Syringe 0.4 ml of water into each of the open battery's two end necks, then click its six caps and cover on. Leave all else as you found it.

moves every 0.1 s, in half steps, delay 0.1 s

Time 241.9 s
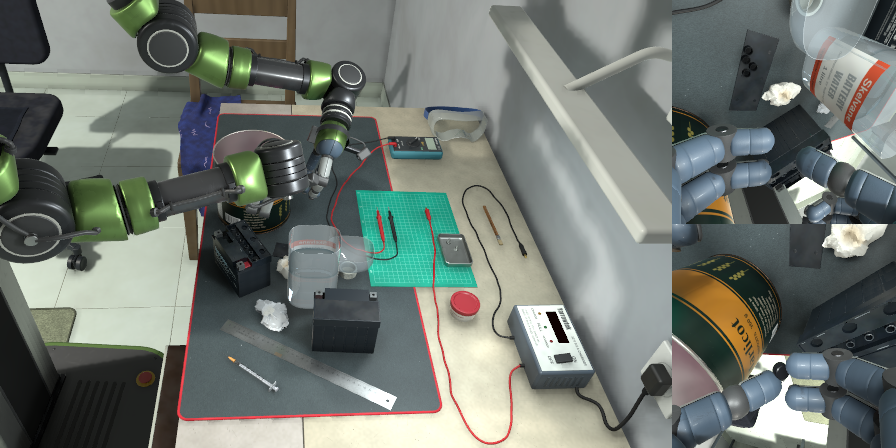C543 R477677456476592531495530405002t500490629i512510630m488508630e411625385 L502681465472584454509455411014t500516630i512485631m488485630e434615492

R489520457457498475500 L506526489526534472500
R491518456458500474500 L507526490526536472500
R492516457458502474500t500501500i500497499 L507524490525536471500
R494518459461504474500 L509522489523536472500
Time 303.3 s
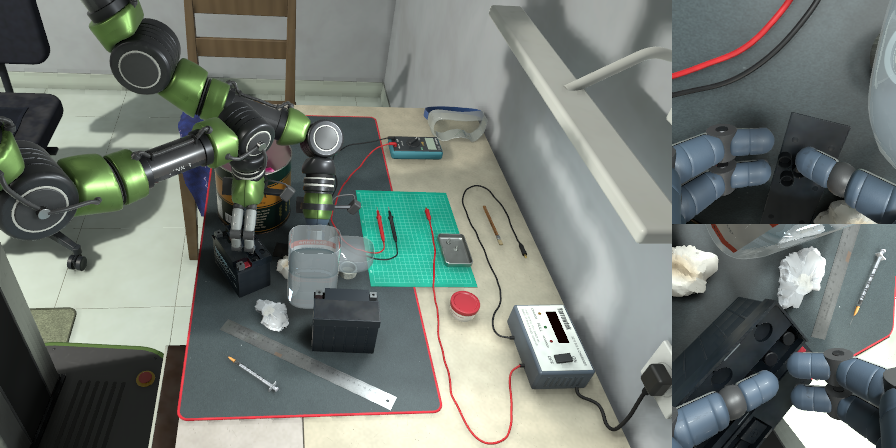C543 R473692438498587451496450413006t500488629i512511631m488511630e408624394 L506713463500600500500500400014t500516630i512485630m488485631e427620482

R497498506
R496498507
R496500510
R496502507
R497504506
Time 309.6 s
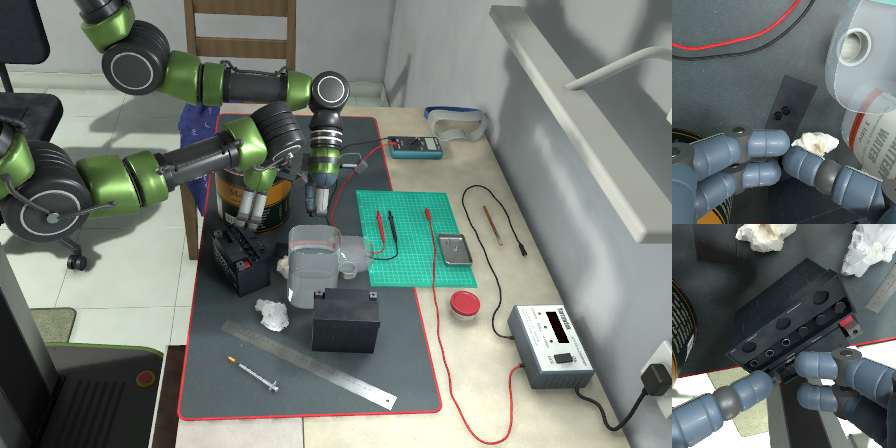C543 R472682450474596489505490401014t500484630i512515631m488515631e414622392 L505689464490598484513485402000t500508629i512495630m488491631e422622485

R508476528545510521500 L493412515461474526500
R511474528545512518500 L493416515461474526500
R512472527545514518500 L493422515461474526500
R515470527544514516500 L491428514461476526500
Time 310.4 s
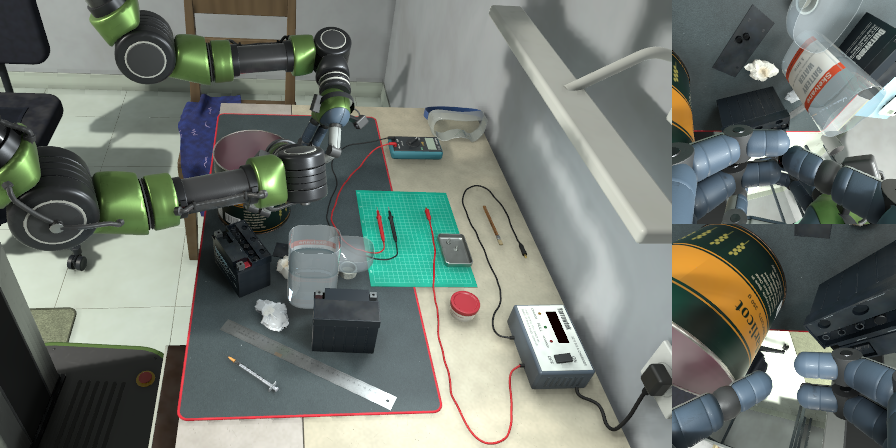C543 R476674459457582538490537408014t500484630i512515631m488515631e419621388 L503663467475577441547457423000t500508629i512495630m488491631e424621492

R525464517544522513500 L490464515457480522500
R528464515541524513500 L490470515457480522500
R531462512539526512500 L490478515456480521500
R531462509539526512500 L490486515454480519500
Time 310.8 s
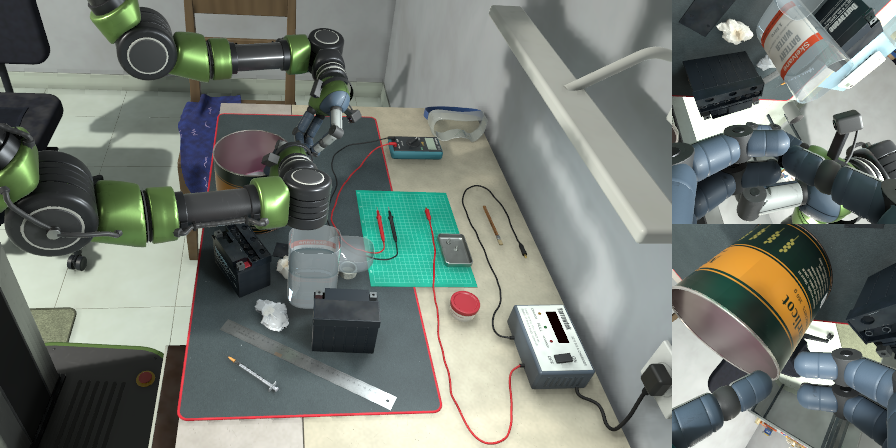C543 R481668463458567561476556421014t500484630i512515631m488515631e420621386 L502657468475558423561447440000t500508629i512495630m488491631e423621495

R532462508539528512500 L488492514454482516500
R534462506539528512500 L488498514454482516500
R535462502539530512500 L490502513454484516500
R538464499538532511500 L490506513456484515500
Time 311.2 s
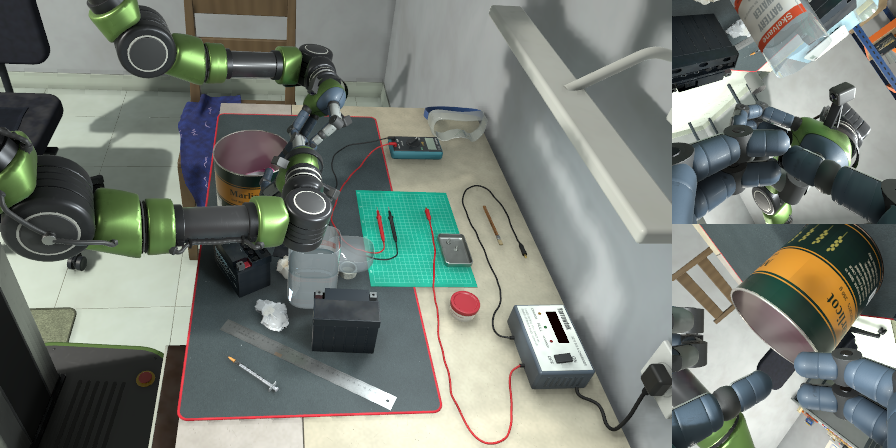C543 R486662464464549579462569439014t500484630i512515631m488515631e420622384 L500654470479535409571442461000t500508629i512495630m488491631e422621497

R538464496537532512500 L491506511463488511500
R537466495534532512500 L491504508472490508500
R531470498532532510500 L493502507
R525478503530528510500
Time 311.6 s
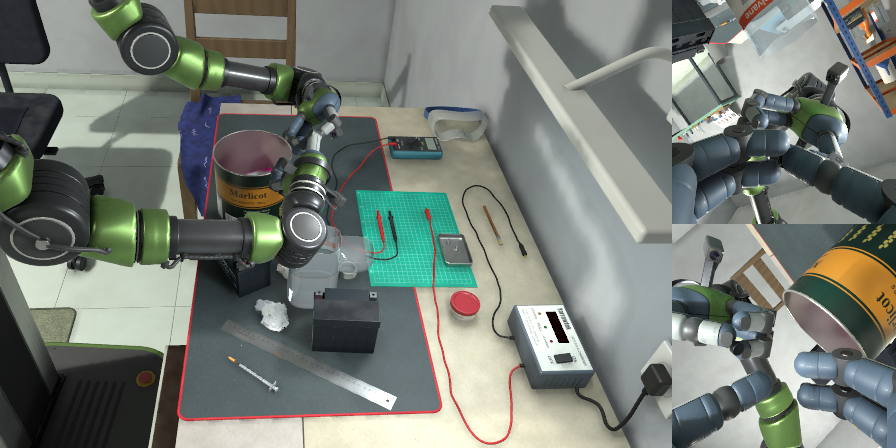C543 R493655464476530592448577462014t500484630i512515631m488515631e418622382 L499655471484513402578440479000t500508629i512495630m488491631e422620499

R517484517521520507500
R511490531 L497500503499500499500
R504494530
R501498521
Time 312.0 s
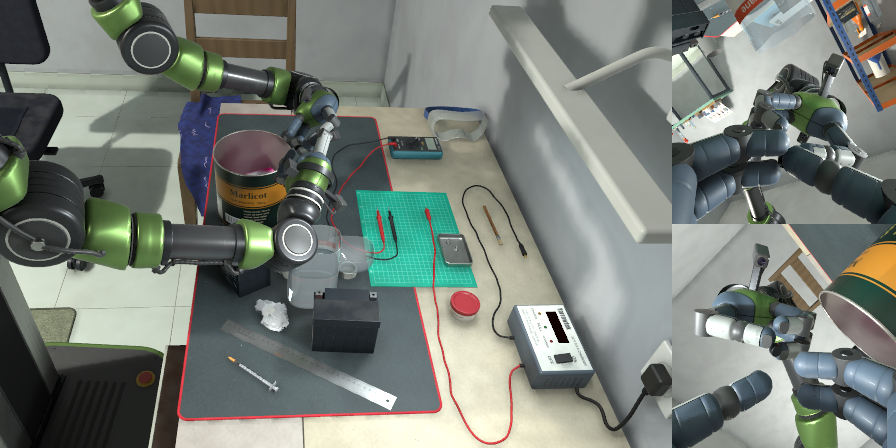C543 R497652466487517598441578479014t500484630i512515631m488515631e417623383 L499655472485510402578440482000t500508629i512495630m488491631e422620499

hold
hold
hold
hold
hold
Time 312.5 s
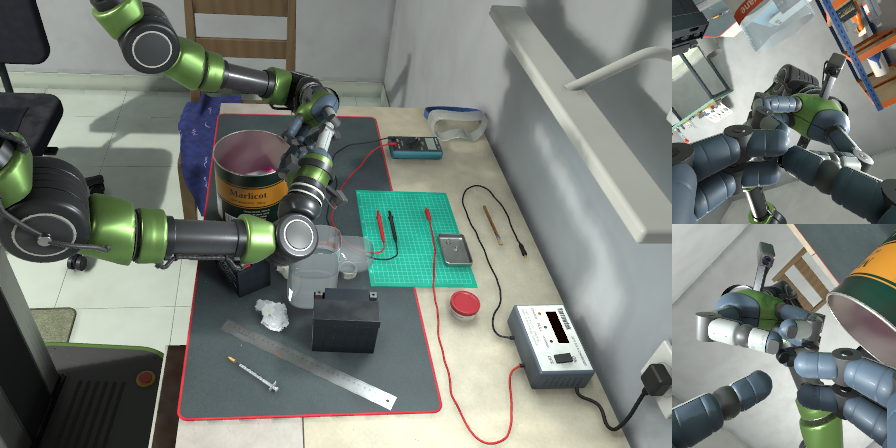C543 R497652468487516598441578480014t500484630i512515631m488515631e418622384 L499655472485509402578440482000t500508629i512495630m488491631e423620499

R497500506496496501500
R497502511493490501500
R497502517491488503500
R497502520491488503500
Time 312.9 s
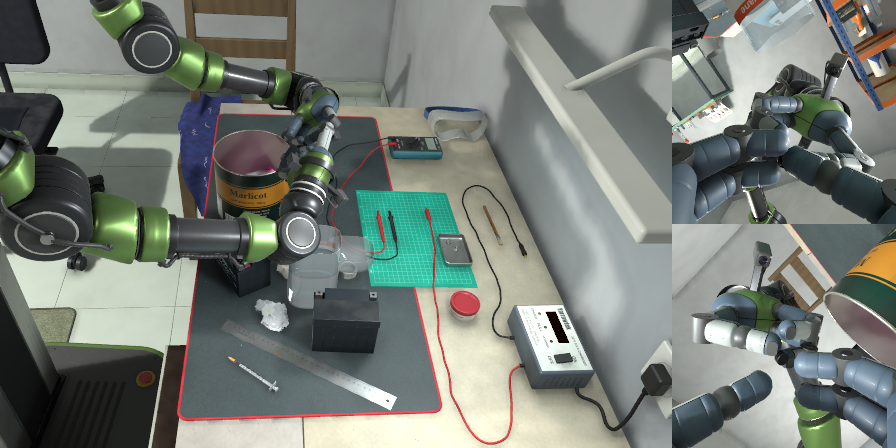C543 R497652469485518597441577476014t500484630i512515631m488515631e419622384 L499655472485509402578440482000t500508629i512495630m488491631e423620499

R495502521
R493502521
R493502518
R494500517
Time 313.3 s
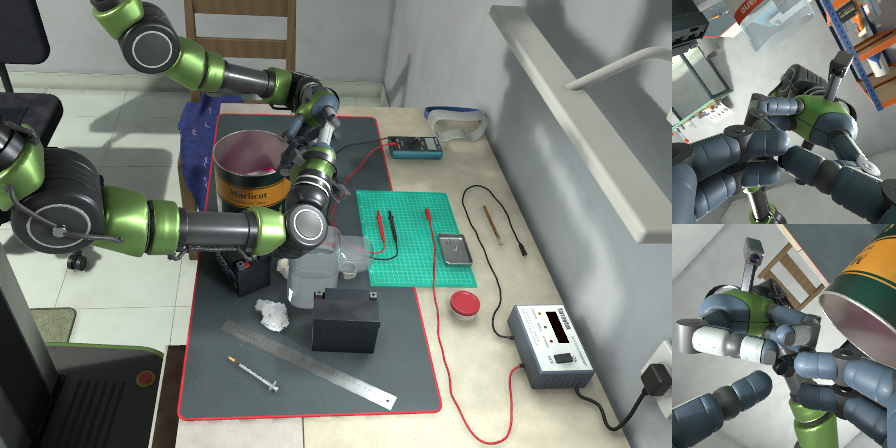C543 R497653472480520596441576472014t500484630i512515631m488515631e422620386 L499655472485509402578440482000t500508629i512495630m488491631e423620499

hold
hold
hold
hold
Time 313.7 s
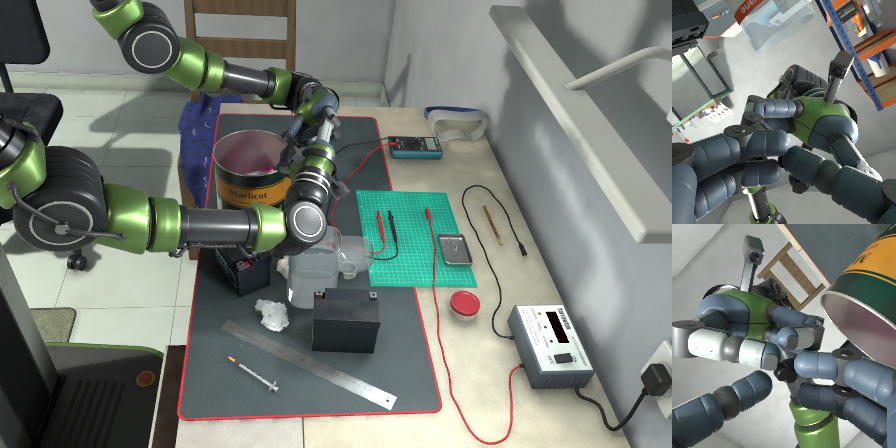C543 R497653473480521596441576472014t500484630i512515631m488515631e422620387 L499655472485509402578440482000t500508629i512495630m488491631e423620499

hold
hold
hold
R496500501
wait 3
R497498503t500505500i500496500m500496500
Ri500495500m500495500
Rt500505500i500495500m500495500
R497498503t500502499i500499499m500499499
Rt500501498i500500499m500500499
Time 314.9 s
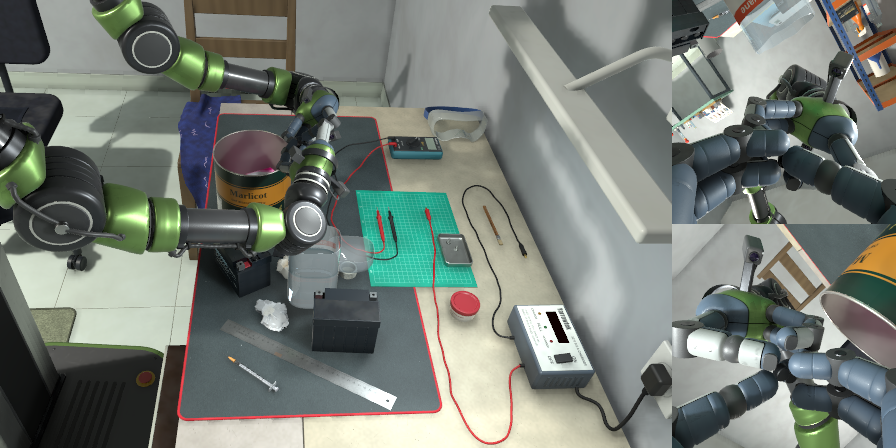C543 R497653473480520596441576472006t500488630i512511631m488511631e422620387 L499655472485510402578440482000t500508629i512495630m488491631e423620499

Rt500503498i500498499m500498499
hold
Rt500502500
hold
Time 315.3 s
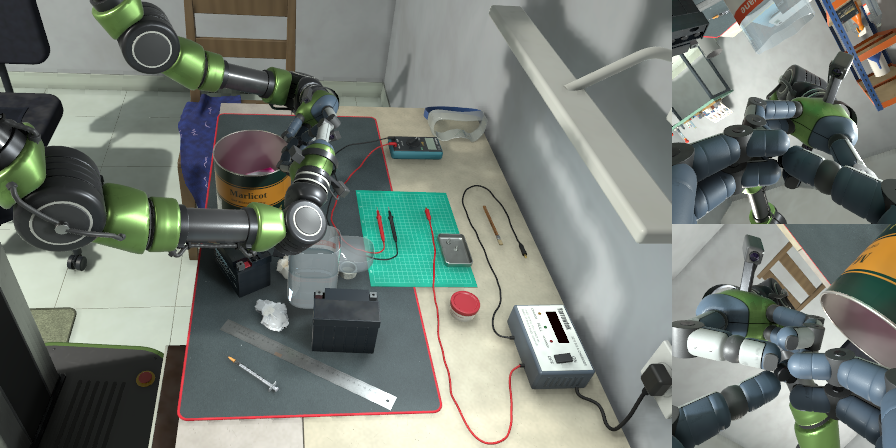C543 R497653474480521596441576472004t500489629i512511630m488510630e422620387 L499655472485509402578440482000t500508629i512495630m488491631e423620499

hold
Lt500499499m500502499
Lt500500501m500501500
Lt500502500i500498500m500498500
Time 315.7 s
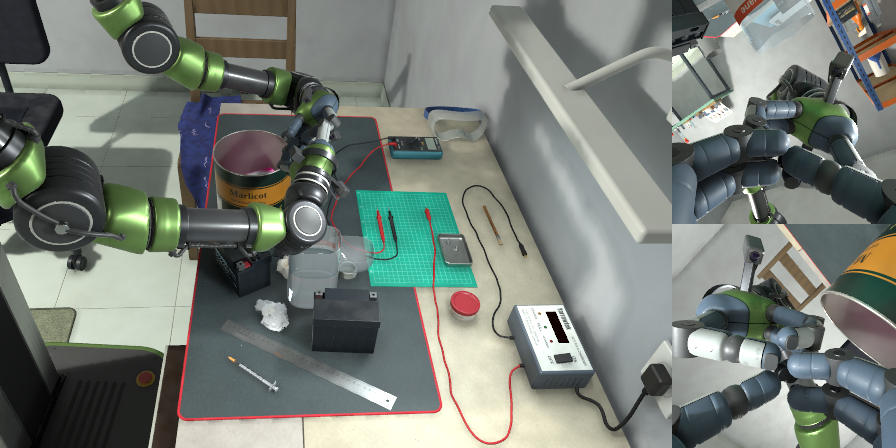C543 R497653474480521596441576472004t500489629i512511631m488509630e422620387 L499655472485509402578440482000t500508629i512495630m488491631e423620499

Ri500498499 Lt500503500i500497500m500497500
Lt500505500i500495500m500495500
Ri500498499 Lt500507500i500493501m500494500
Li500493501
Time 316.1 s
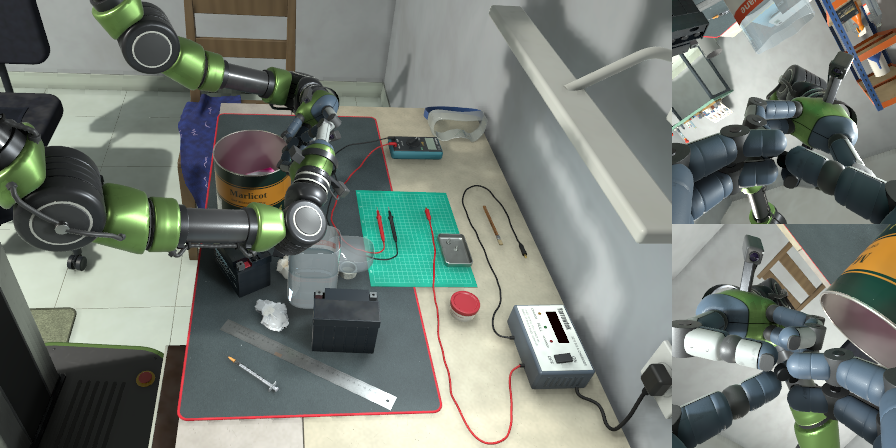C543 R497653474480521596441576472003t500490629i512511630m488509630e422620387 L499655472485509402578440482003t500511629i512492630m488489631e423620499

Lm500498500
Lm500500499
hold
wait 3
L499498504
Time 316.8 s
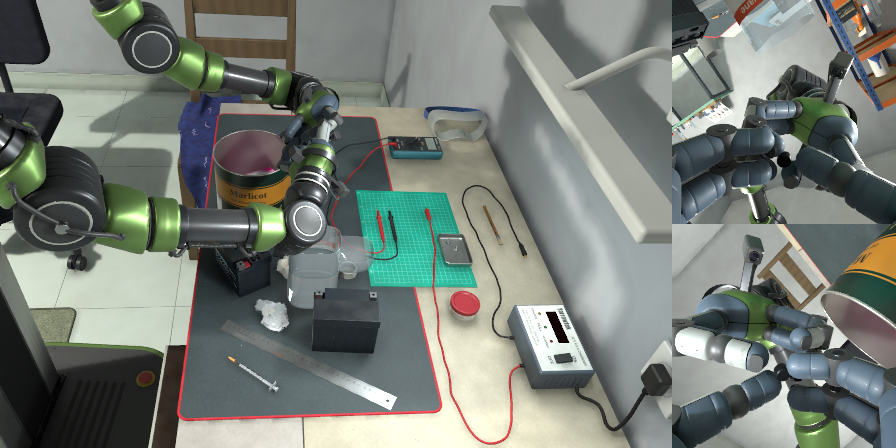C543 R497653474480521596441576472003t500490629i512510630m488509630e422620387 L499655472485509402578440482014t500516629i512485631m488485630e423620499

L500500511
L501500518
L504500527
L504498533
L504498533
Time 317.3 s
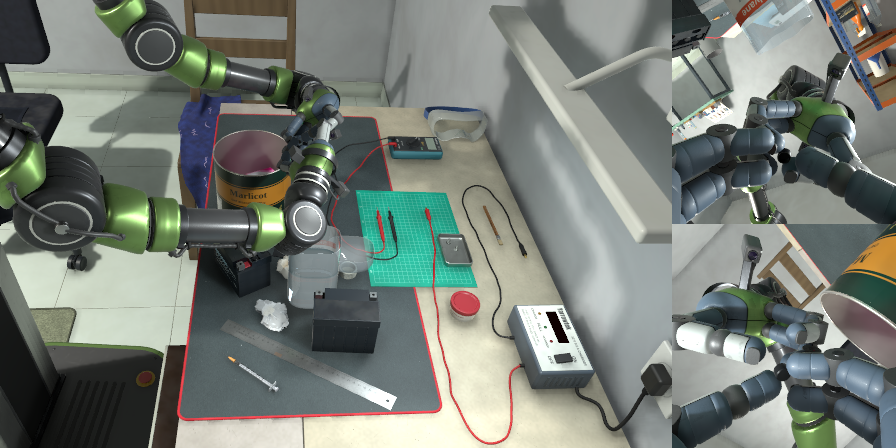C543 R497653474480521596441576472003t500490629i512510630m488509630e422620387 L500655474485509402578440483014t500516629i512485631m488485630e424619501

hold
hold
hold
hold
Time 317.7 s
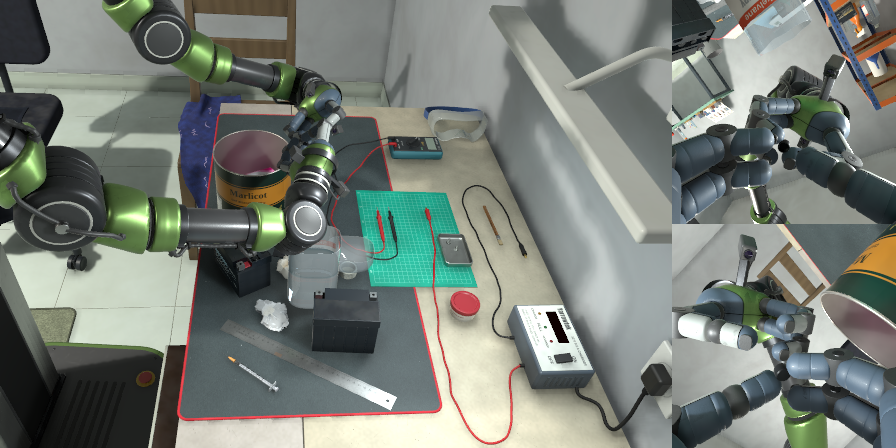C543 R497653474480521596441576472003t500490629i512510630m488509630e422620387 L501655478485509402578440483014t500516629i512485631m488485630e427617503

hold
R494502500496496499500 L496502499503502497500
R490506496492492494500 L496508493509506494500
R485512490483486491500 L495518486519512488500
R480516486476480487500 L495526480526516483500
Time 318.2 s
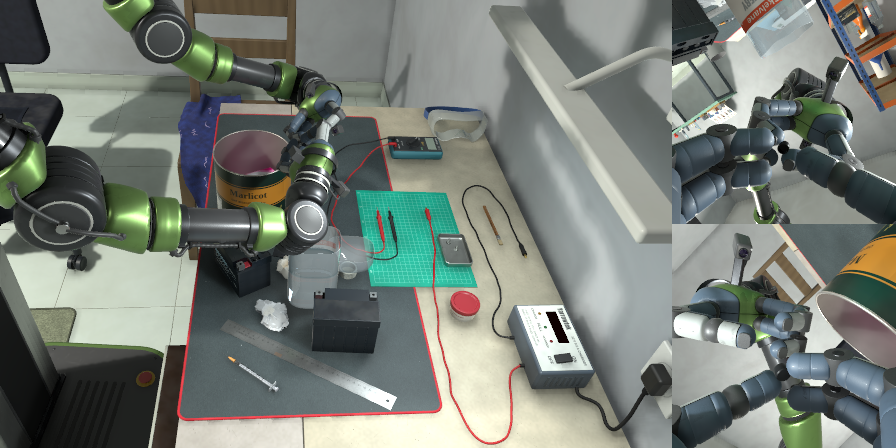C543 R496654473478523595443576468003t500490629i512510630m488509630e422620387 L501656477484512402577439480014t500516629i512485631m488485630e427617503

R476520481471474484500 L493532476531520478500
R475524480466472482500 L495534474534522475500
R471526478464472482500 L495536474534524472500
R471526478462474481500 L495536474534524472500
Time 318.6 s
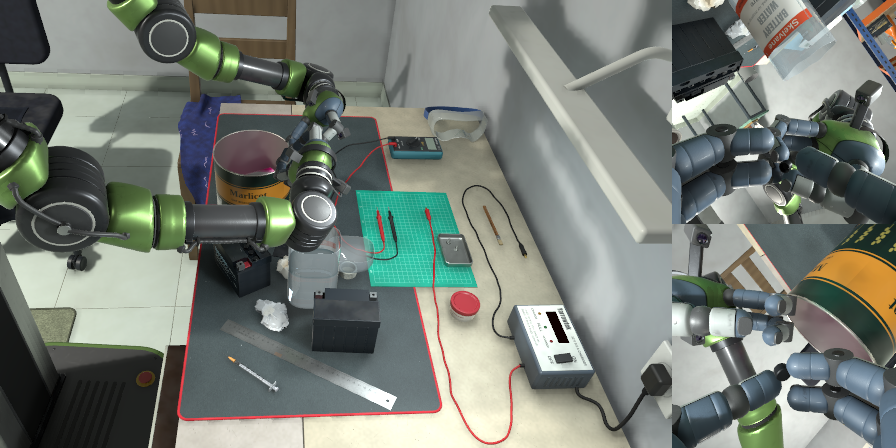C543 R492657470469540586455574450003t500490629i512510630m488509630e423619386 L500662473476531408566436461014t500516629i512485631m488485630e430615502

R471526478461476480500 L493536476533526471500
R471526478459478481500 L493534479532526472500
R469528477459478481500 L493534479532528472500
R471528478459480481500 L496532482530528471500
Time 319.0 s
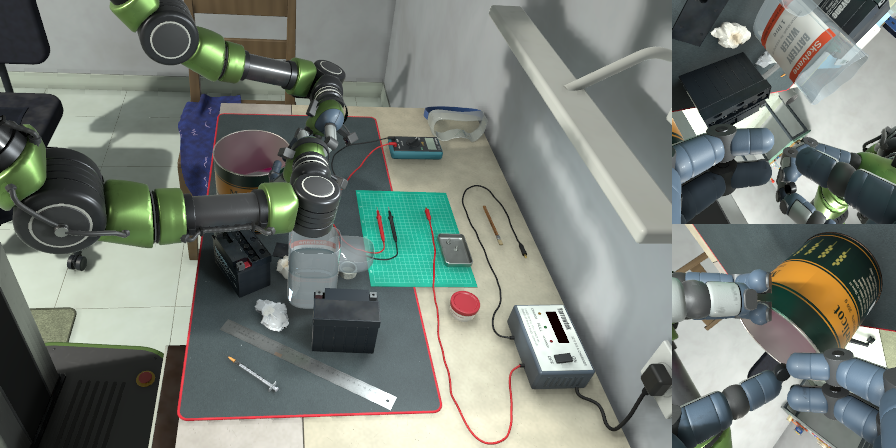C543 R488662466464560571470565430003t500490629i512510630m488509630e423620386 L499668470470551419550436442014t500516629i512485631m488485630e432615500

R471528478458482480500 L496532482529528469500
R471528478458484480500 L496532484527530471500
R468528478458486477500 L496532484527530471500
R468528478458488477500 L497530486525532471500
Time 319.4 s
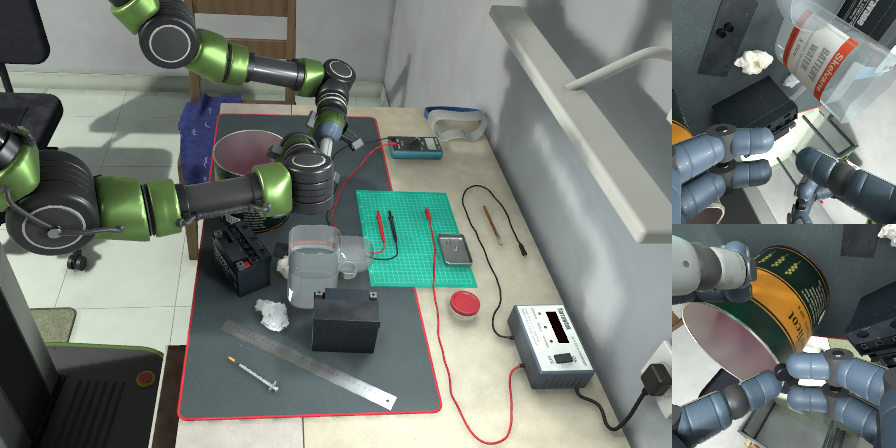C543 R484667462465578552484550415003t500490629i512510630m488509630e420621386 L499674467468567434529440425014t500516629i512485631m488485630e433615496

R468528478458490477500 L497528486525532471500
R465530478458492477500 L497528486525534471500
R466530480458494477500 L497526489523534472500
R465532478457496475500 L500526489522536471500
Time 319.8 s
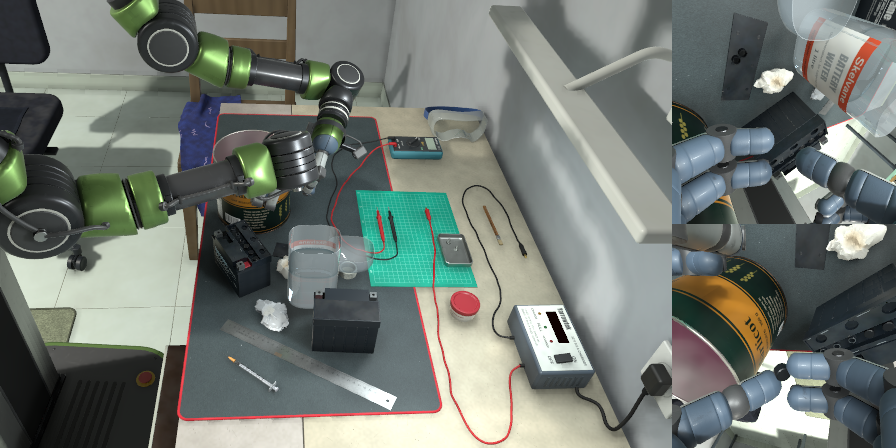C543 R479672457474591531494531405003t500490629i512510630m488509630e414623386 L499679465469581450506449414014t500516629i512485631m488485630e434615493

R468530478458498474500 L500524489520536472500
R466532477459500472500 L500524489520536472500
R468532478459502472500 L500524489520536472500
R468534481462504473500 L502522490519538473500
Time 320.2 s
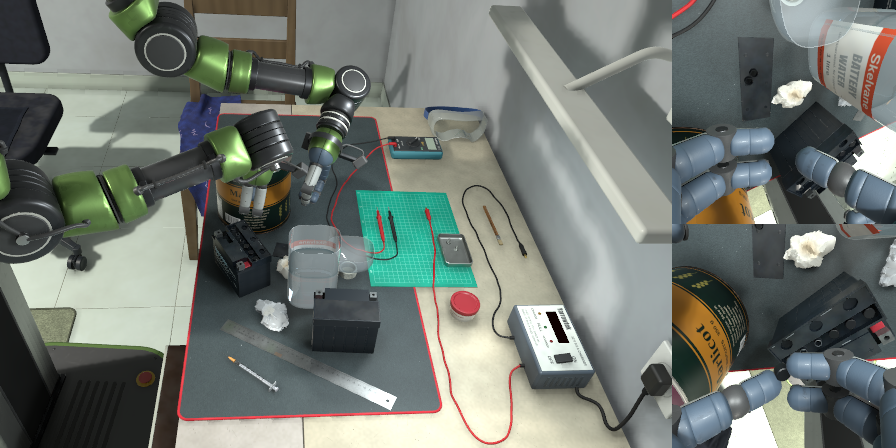C543 R474678453487599509498509400003t500490629i512510630m488509630e407626386 L500684463474590465481460410014t500516629i512485631m488485630e434615489

R475542485471504478500 L502520490519540473500
R480550488479502484500 L503520492517540475500
R487556493 L503520489517540475500
R493554496 L506518489516540476500
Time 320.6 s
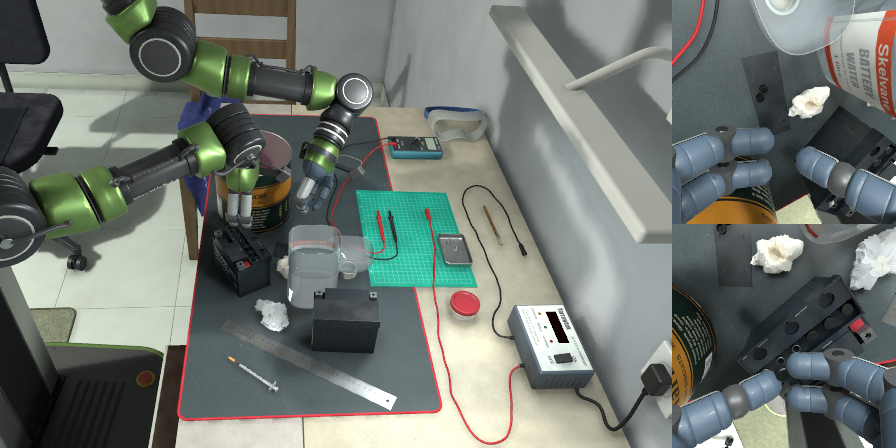C543 R471684450499600494497493400003t500490629i512510630m488509630e401627385 L501687462481596480457473413014t500516629i512485631m488485630e434615485

R496538501 L506516489516542476500
R497522503 L506516489515542478500
L504518490515542478500
L503522489516542479500
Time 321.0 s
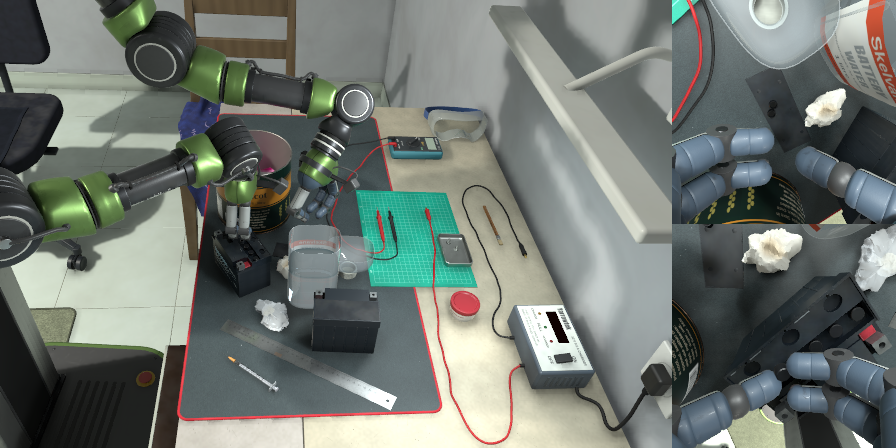C543 R471690449500600492497492400003t500490629i512510630m488509630e400628385 L502690460491599491436487424014t500516629i512485631m488485630e434616481

R499500501 L503542492512534483500
L502562493509524489500
L500572497504514493500
L497566500
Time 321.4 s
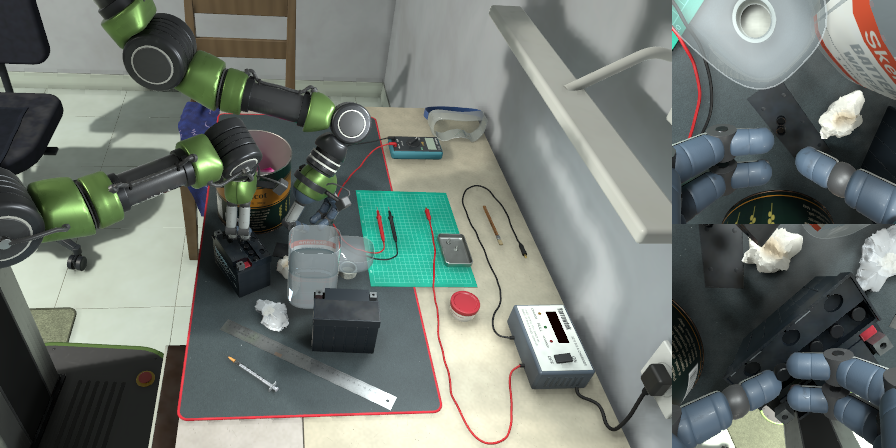C543 R471691449500600492497492400003t500490629i512510630m488509630e400627385 L503697459498600499423498436014t500516629i512485631m488485630e434615478

L496544501
hold
hold
hold
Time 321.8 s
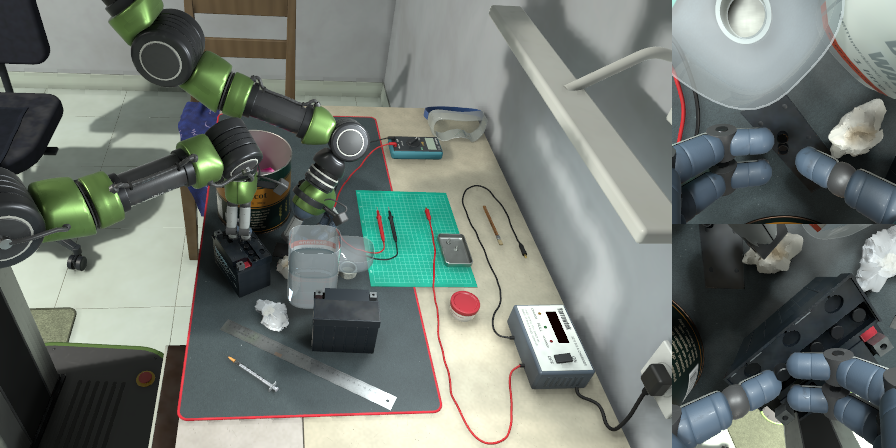C543 R471691449500600492497492400003t500490629i512510630m488509630e400628385 L503705458499600499422499438014t500516629i512485631m488485630e438613477

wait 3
L497498503
R500500503
L497498503
hold
L497498503
hold
hold
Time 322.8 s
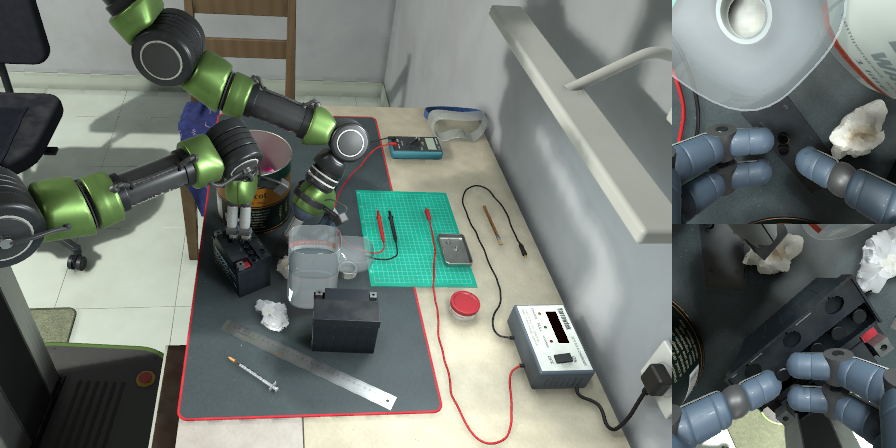C543 R471691450500600492497492400003t500490629i512510630m488509630e400627385 L504705459499600499422499438014t500516629i512485631m488485630e438612477

R497504503504500499500 L497506503
R497506503510502499500 L496514504501500499500
R499508501513502499500 L496520504
R497508500513502499500 L494524503
R497508500 L494524503
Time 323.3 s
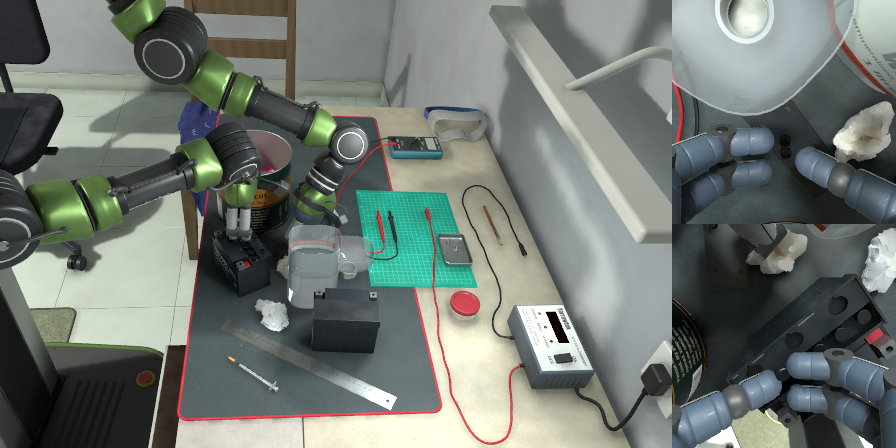C543 R471691450500600496496496400003t500490629i512510630m488509630e399628384 L504707459500600500422500438014t500516629i512485631m488485630e440611477

R497508500 L494522503
R497506503 L494514503
L494506503
hold
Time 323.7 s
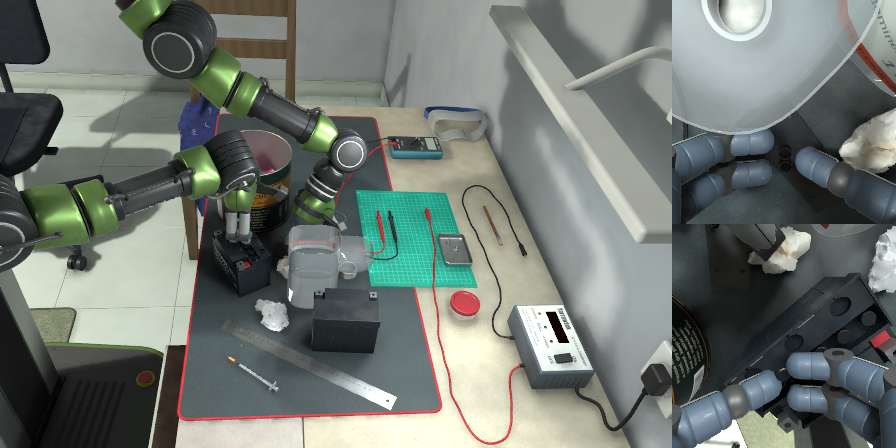C543 R471693450500600500496500400003t500490629i512510630m488509630e399628383 L504711459500600500422500438014t500516629i512485631m488485630e444608477

hold
hold
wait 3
L491494503
hold
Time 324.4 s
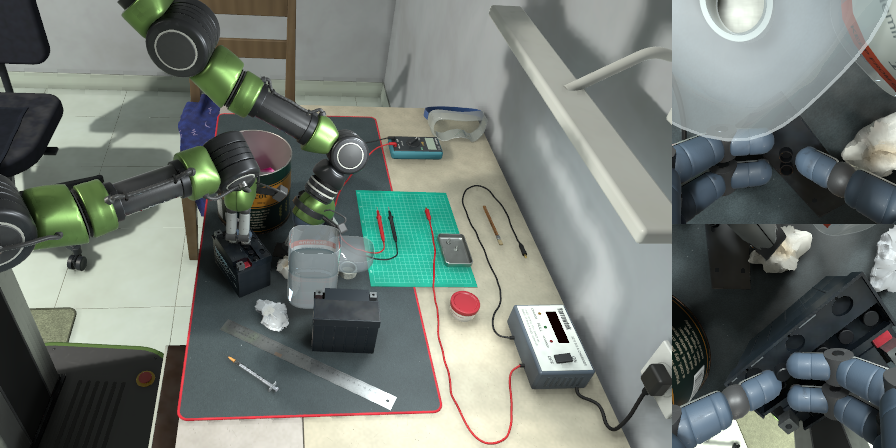C543 R471693450500600500496500400003t500490629i512510630m488509630e399628383 L504711459500600500422500438014t500516629i512485631m488485630e445607477

hold
L491494503
hold
hold
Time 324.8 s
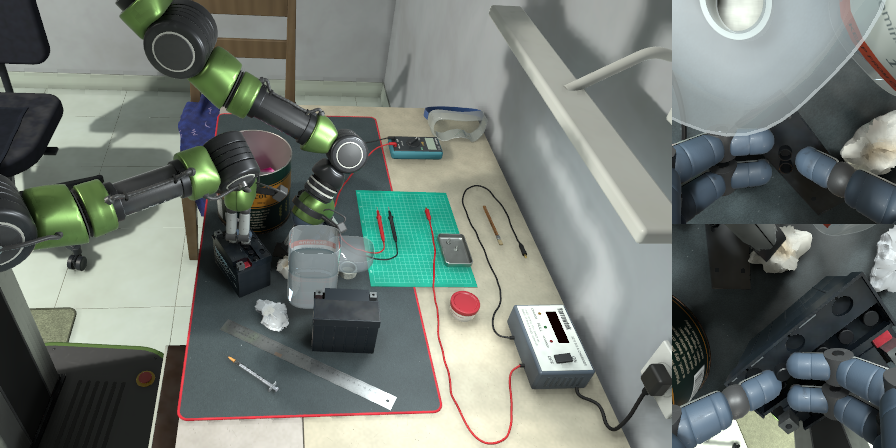C543 R471693450500600500496500400003t500490629i512510630m488509630e399628383 L504711459500600500422500438014t500516629i512485631m488485630e444608477

hold
L493498501
Rt500501500i500499500 L493502501
Rt500499500i500501500m500501500 L493504501
Rt500498500i500502500m500503500 L494504503
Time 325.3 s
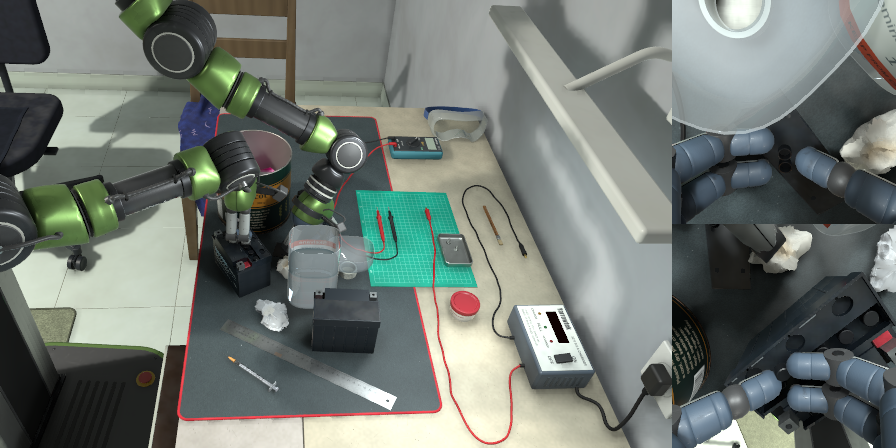C543 R471693450500600500496500400003t500490629i512510630m488509630e399628383 L503711459500600500422500438014t500516629i512485631m488485630e444608477

Rt500496500i500504500m500504500 L494504503
L494502503
R499500501497498503500t500497500i500502500 L493500501
R500500503493498504500m500502501
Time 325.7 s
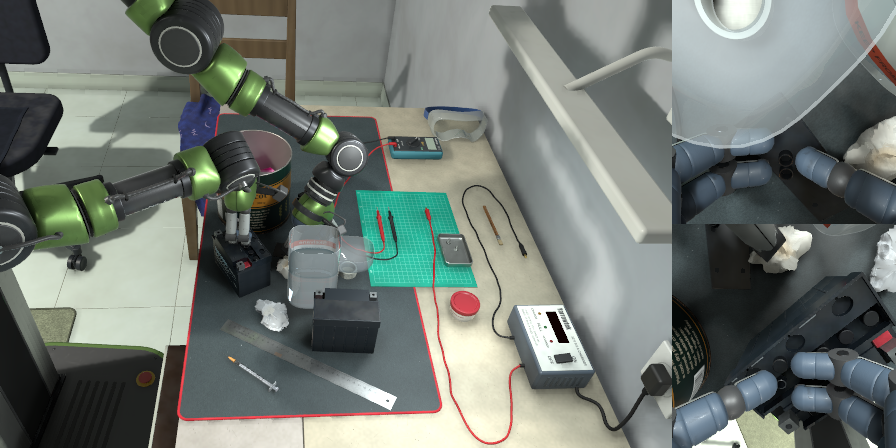C543 R471693450500600500496500400010t500486629i512514630m488512630e399628383 L504713459500600500422500438014t500516629i512485631m488485630e447605476

R501500504487500507500
R501502504483500508500
R501500504483500508500
R501500504486500508500m500501500
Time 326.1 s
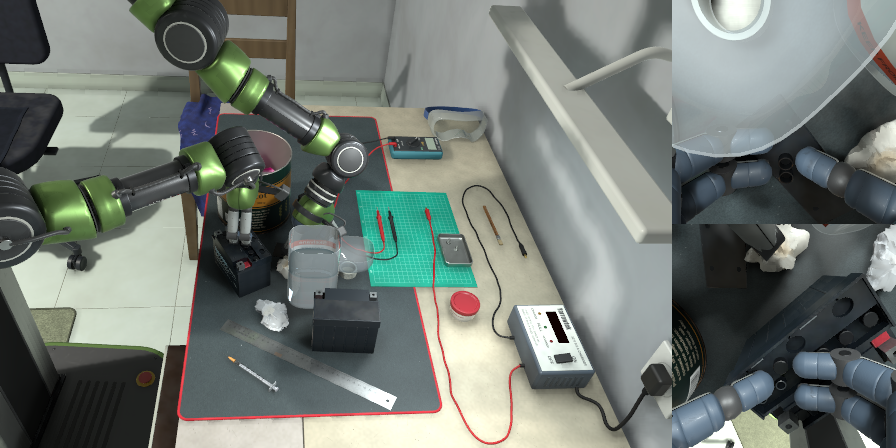C543 R471693450497600495496494400012t500485629i512514631m488514630e401627385 L504713459500600500422500438014t500516629i512485631m488485630e449604476

hold
hold
hold
hold
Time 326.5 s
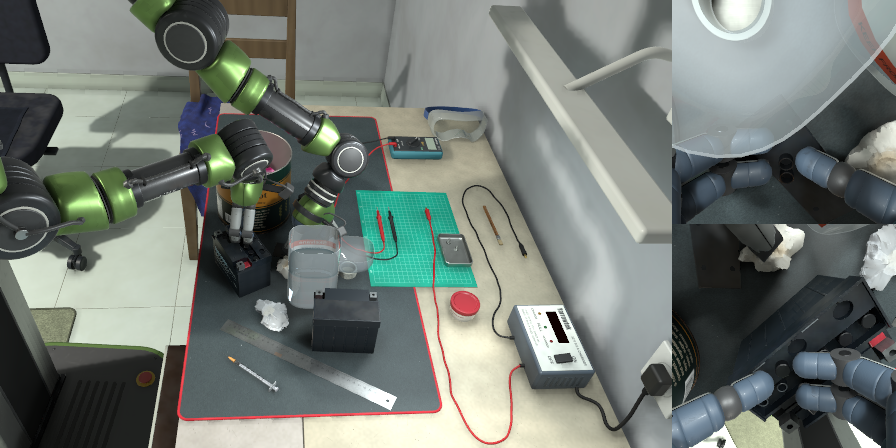C543 R471693450494599489496488401013t500485629i512514631m488514630e404626388 L504713459500600500422500438014t500516629i512485631m488485630e449604476

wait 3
Rt500504500i500496500m500496500 L489492503t500496500i500504500m500504500
Rt500505500i500495500m500495500 Lt500495500i500505500m500505500
Rt500505500i500495500 L489492503t500495500i500505500
Rt500505500i500495500m500495500 Lt500495500i500505500m500505500
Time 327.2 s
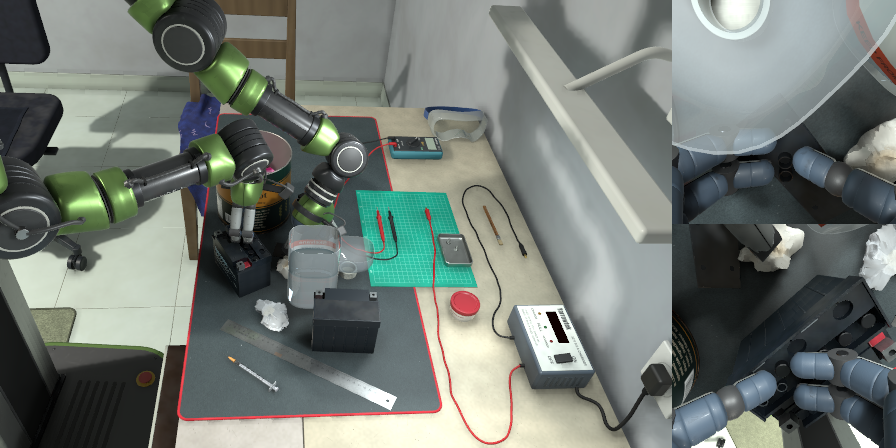C543 R471693450494599488496488401007t500487629i512512631m488512631e404626388 L503713459500600500422500438008t500513629i512488631m488488630e447605476

Rt500505500i500495500m500495500 Lt500495500i500505500m500505500
Rt500501500i500499500m500495500 Lt500495500i500505500m500505500
Rt500501499i500498498m500500499 Lt500499500i500500499m500500499
Rt500502498i500497497m500500499 Lt500498498i500500499m500502498
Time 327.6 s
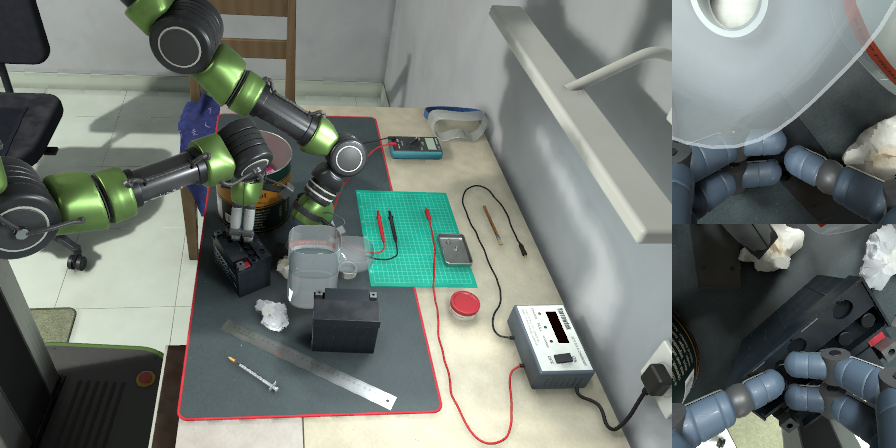C543 R471693450494599488496488401000t500491630i512509632m488507631e404626388 L503713459500600500422500438000t500509630i512493631m488492631e446606476

hold
Rt500503499i500496498 Lt500497498i500502500m500504499
hold
Rt500502500
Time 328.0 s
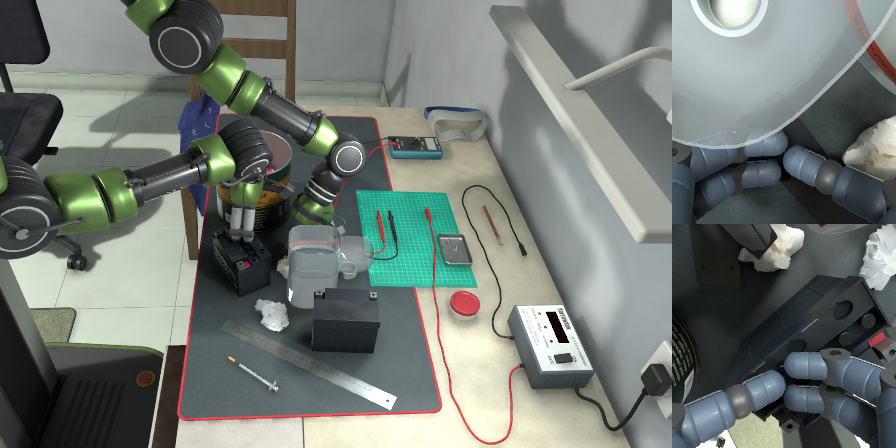C543 R471693450494599488496488401000t500492629i512509631m488507630e404626388 L503713459500600500422500438000t500508629i512493630m488491631e446606476

Lm500504498
Rt500501499
hold
hold
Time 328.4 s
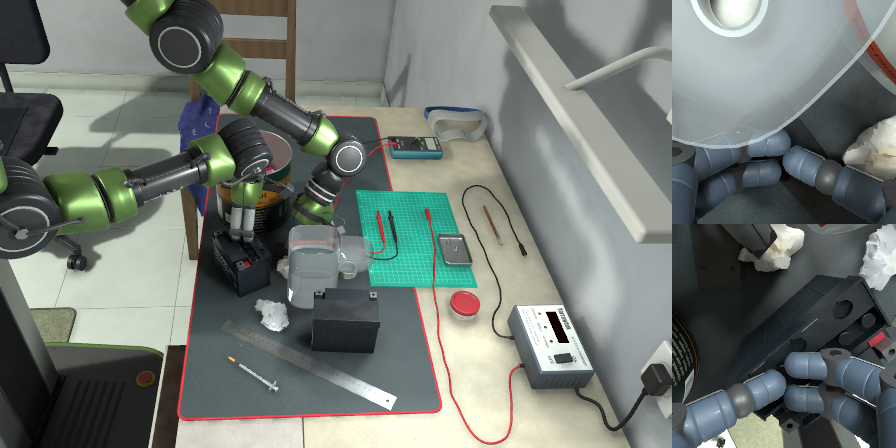C543 R471693450494599488496488401000t500492629i512509631m488507630e404626388 L503713459500600500422500438000t500508629i512495630m488491631e446606476

R496498501499500499500 L493486501
R496494501 L491476503
R496492499 L493468504500498500500
R493494496499500501500i500498499 L491464506499494501500
